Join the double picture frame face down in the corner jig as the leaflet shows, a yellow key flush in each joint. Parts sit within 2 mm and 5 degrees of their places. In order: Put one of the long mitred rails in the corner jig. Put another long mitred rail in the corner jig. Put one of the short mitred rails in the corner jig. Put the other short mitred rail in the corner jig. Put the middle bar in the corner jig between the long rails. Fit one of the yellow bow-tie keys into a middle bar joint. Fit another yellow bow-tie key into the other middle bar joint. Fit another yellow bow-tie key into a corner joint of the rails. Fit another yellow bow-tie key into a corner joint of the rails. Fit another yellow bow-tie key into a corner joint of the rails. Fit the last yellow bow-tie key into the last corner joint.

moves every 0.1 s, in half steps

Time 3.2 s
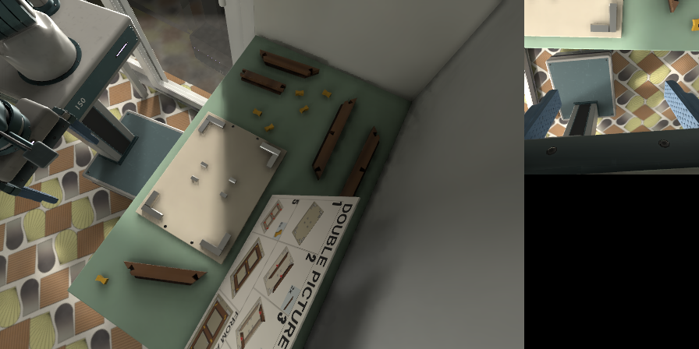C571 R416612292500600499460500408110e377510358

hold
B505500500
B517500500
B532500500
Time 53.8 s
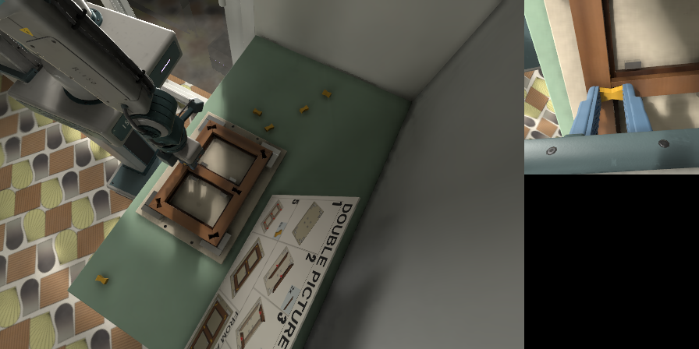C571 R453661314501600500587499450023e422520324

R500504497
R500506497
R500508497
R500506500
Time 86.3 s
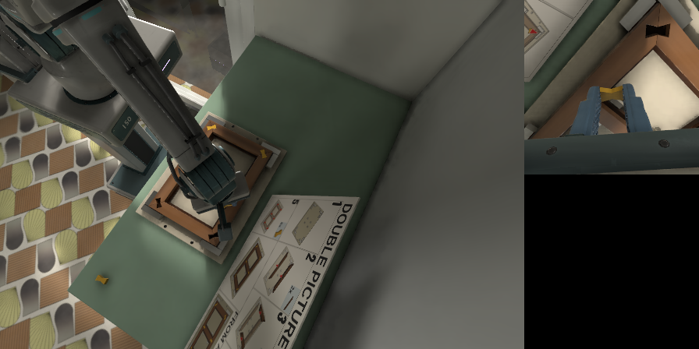C571 R478657282500600500405500469023e441529325

R459500409499510499500
R471500439
R486502469
R496504487500502500500
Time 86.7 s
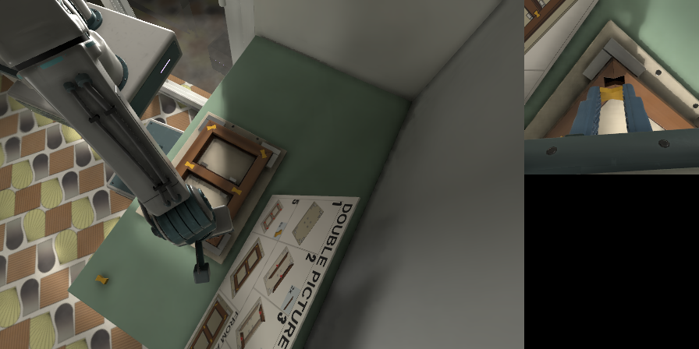C571 R471657269501600500404500473023e438532318

R499508496
hold
hold
hold
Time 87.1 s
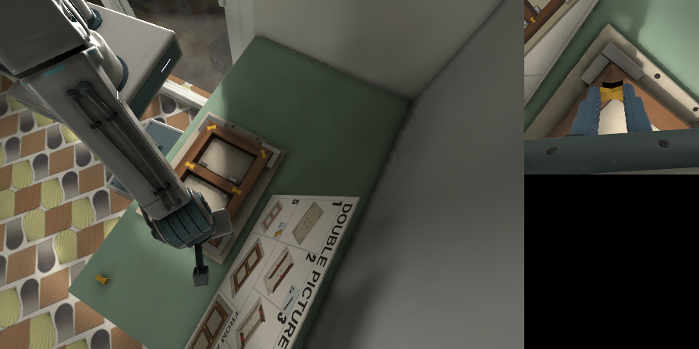C571 R471658268501600500403500474023e438533317

hold
R499508501
R497516500499498501500
R499516499
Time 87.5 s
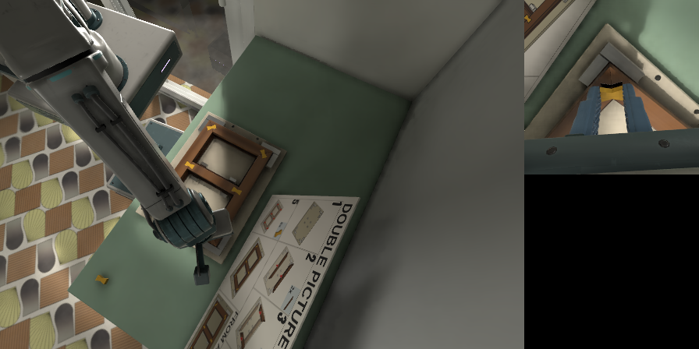C571 R471660268500600499404500474023e439534316

R500512497
R500508500
R500504503
R500504503
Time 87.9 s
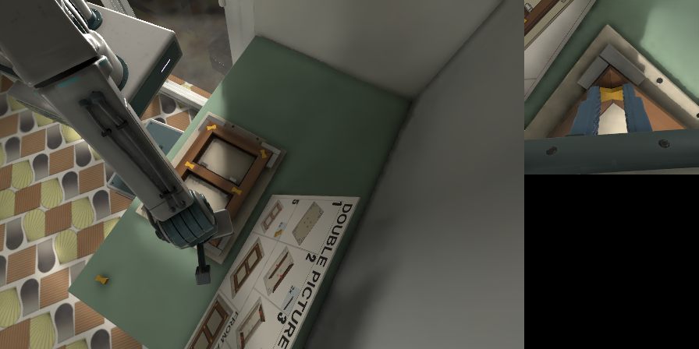C571 R471662268500600499404500473023e440535316

R500506500
R499508499
hold
R500502500
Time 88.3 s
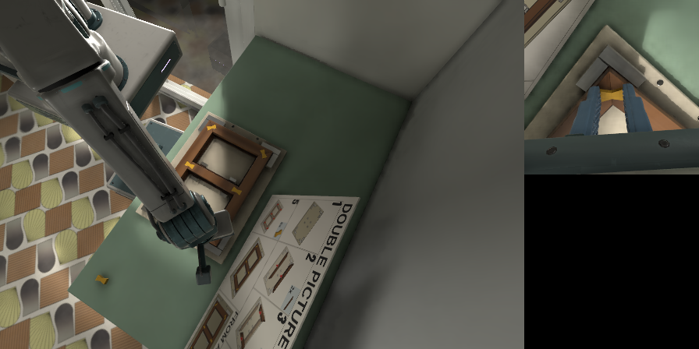C571 R471663268500600499404500473023e440535315

hold
hold
hold
R500500500500500500510
R500500500500500500506
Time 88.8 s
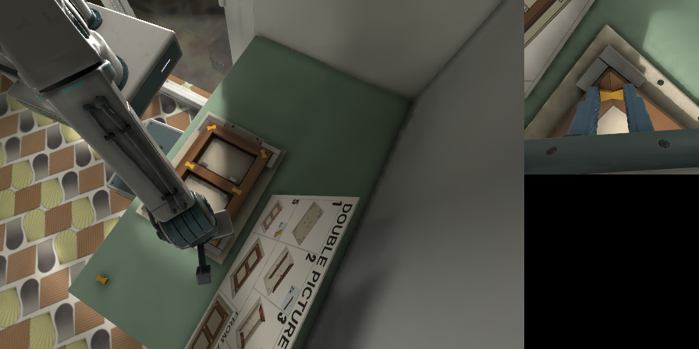C571 R471663268500600499404500473033e440536315

R500498500
R500492500
R499488501
R499490501
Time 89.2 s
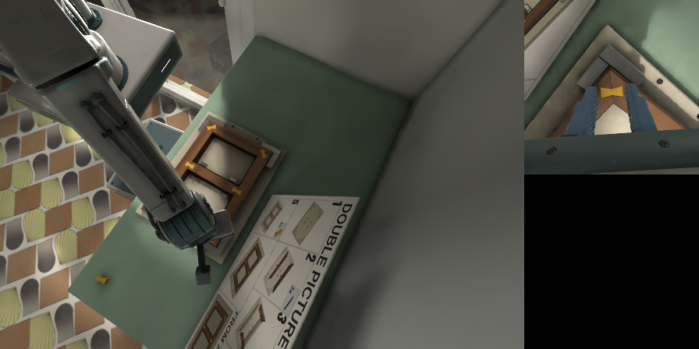C571 R471662268500600499404500473029e440535316

hold
hold
R500500500500500500484
hold
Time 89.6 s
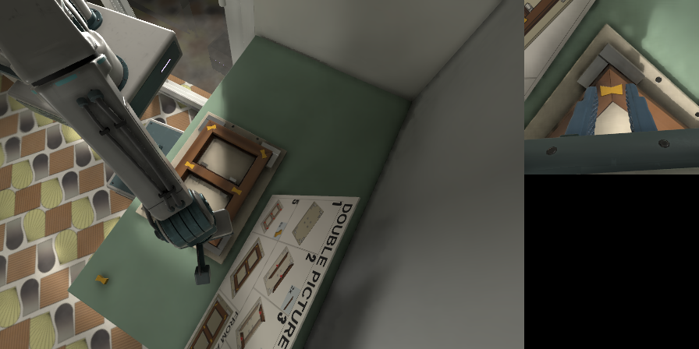C571 R471661268500600499404500473018e440534316

hold
hold
R500502500
R500506500
R500510500
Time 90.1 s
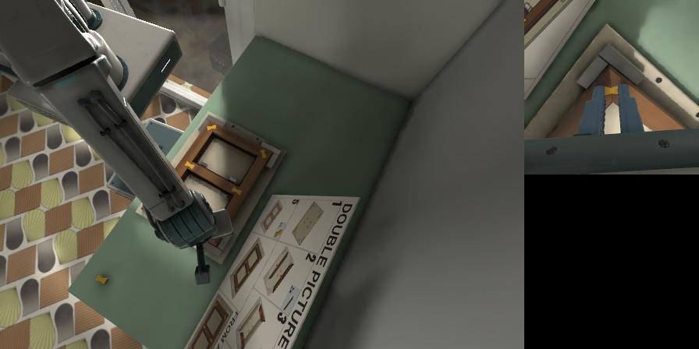C571 R471662268500600499404500473013e440535316

R500512500
R500512500
hold
hold
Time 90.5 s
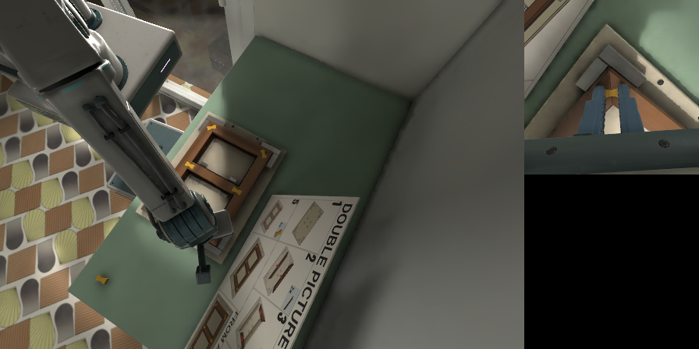C571 R470663268500600499404500473013e440536315

hold
R494492497500502500527
R482478493500506500500
R449476479500514500500
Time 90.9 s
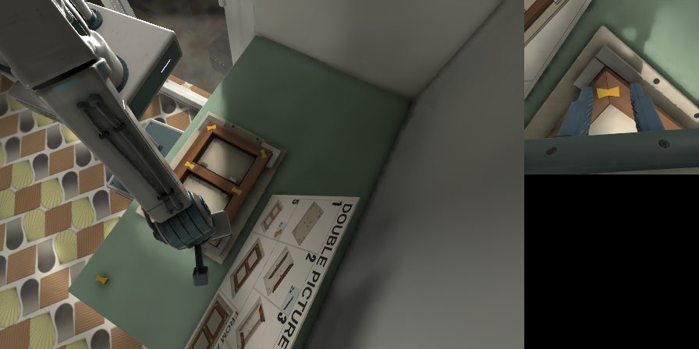C571 R470662267500600499403500474038e439534316

R417484469501524499500
R395494460501532499500
R382498455500534500500
R379498452500536500500
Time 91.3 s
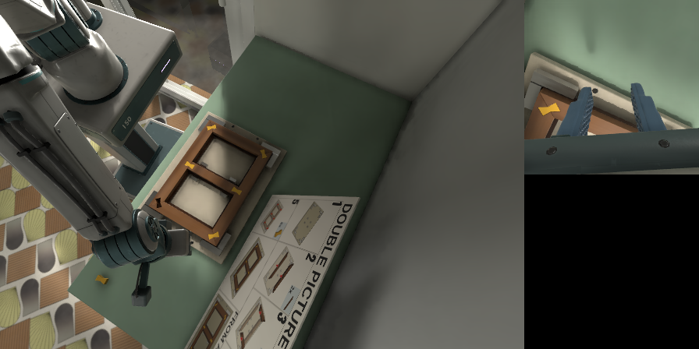C571 R447659259500600500400500497040e429531312

R378500454500536500500
R378500454500536500500
R381500454500536500500
R388500455500532500500e444508471
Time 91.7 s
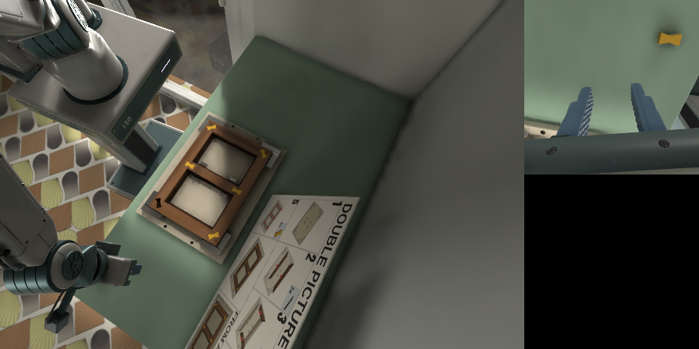C571 R421659250501600500403501524040e417531305

R402502461500528500500
R434510475500520500500
R466516488500510500500
R487512496
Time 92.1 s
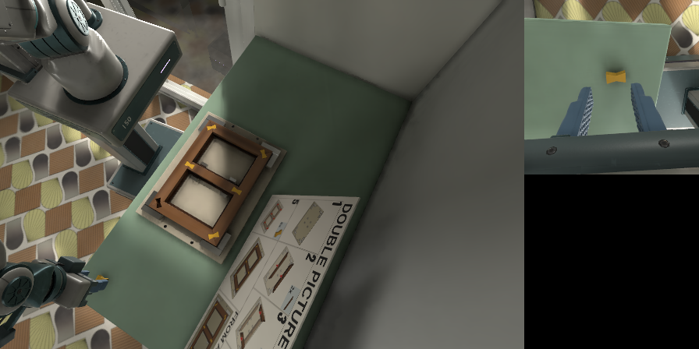C571 R405661244501600500408501538040e409534300

R496504499
hold
hold
R499512499
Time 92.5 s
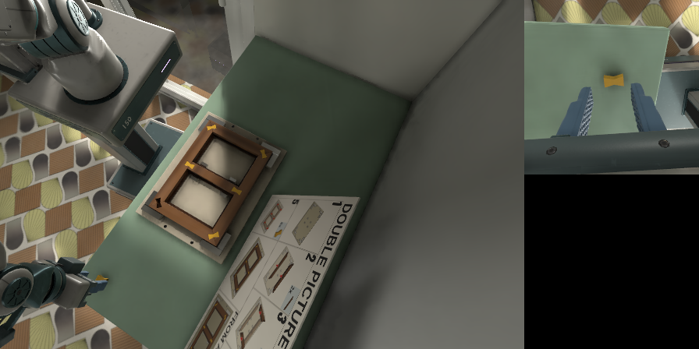C571 R405661244501600500408501538040e409534300

R497526500499500501500
R497532500
R500530500
R499524501
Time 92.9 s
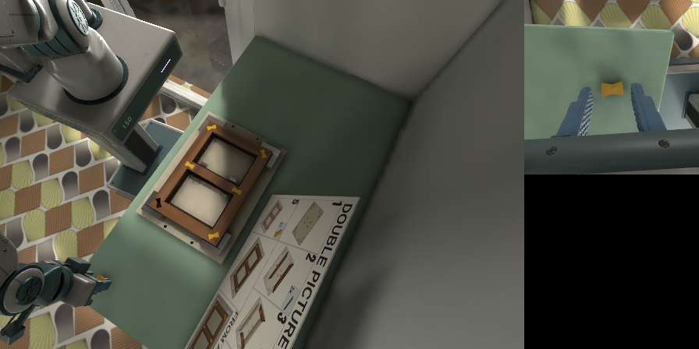C571 R404667244500600499408500538040e410538297

R500516500
R500508500
R500502500
hold
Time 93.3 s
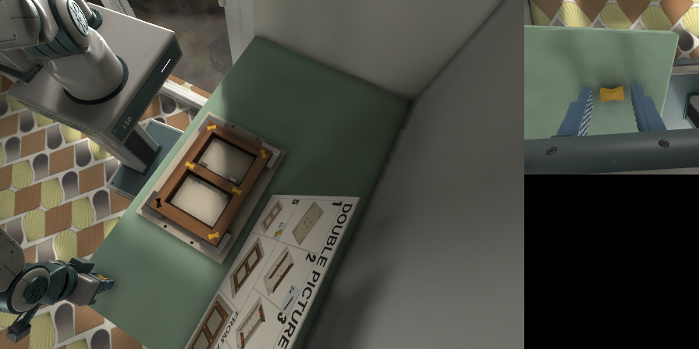C571 R404670244500600499408500538040e410539296

R500500500500500500460
hold
hold
hold
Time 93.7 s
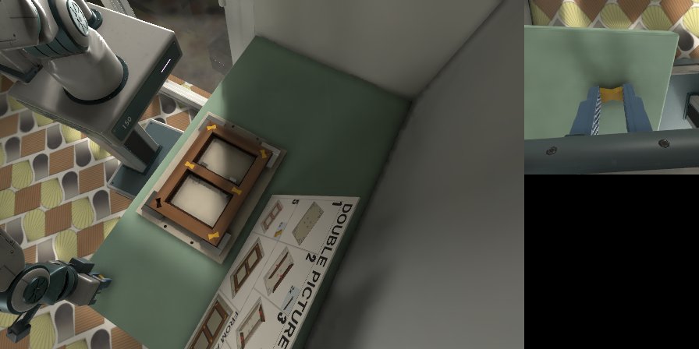C571 R404670244500600499408500538023e410539296

hold
hold
R500484500
R501468501
R505446511500506500500
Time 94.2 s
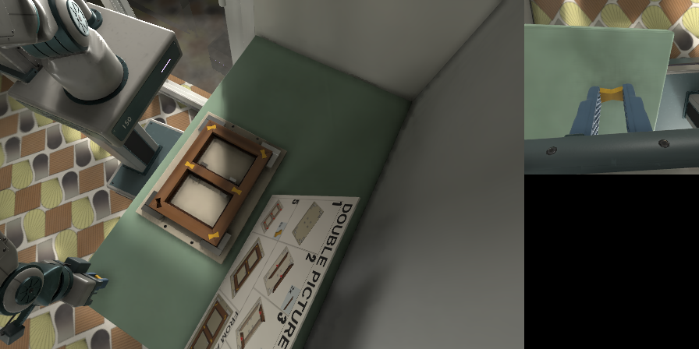C571 R404667244500600499408500538023e410537297

R514436523500512500500
R533452549503528500500
R552478575503544500500
R565496593501554501500
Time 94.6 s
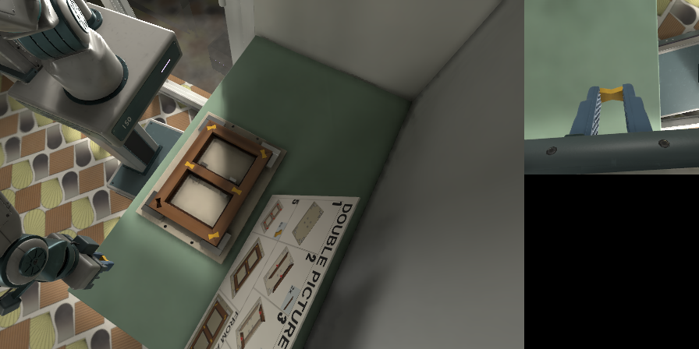C571 R413657256500600499421501561023e415528308

R569500600500558500500
R569500603500560500500
R569500603501560499500
R563500595501554499500
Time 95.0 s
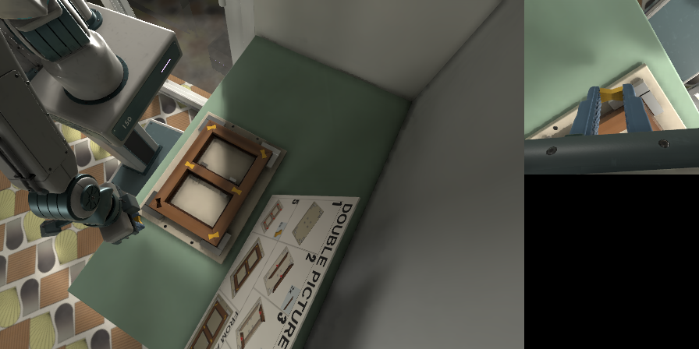C571 R428657278501600499455501589023e426523322

R555500580503546500500
R537502553503532500500
R519504529500518500500
R505506511
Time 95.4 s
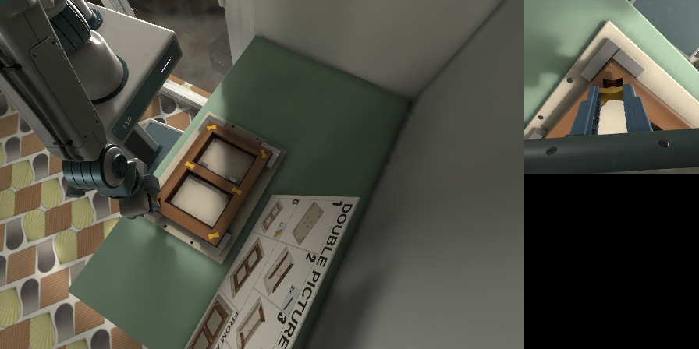C571 R435657288500600499474501597023e431521331

R501506501
hold
hold
hold
R499508501
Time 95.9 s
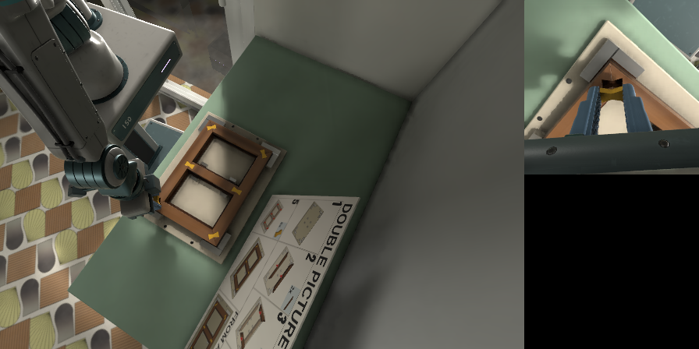C571 R435658288500600499474501597023e431521330

R497514500
R496514499501500501500
R496510499
R500508500
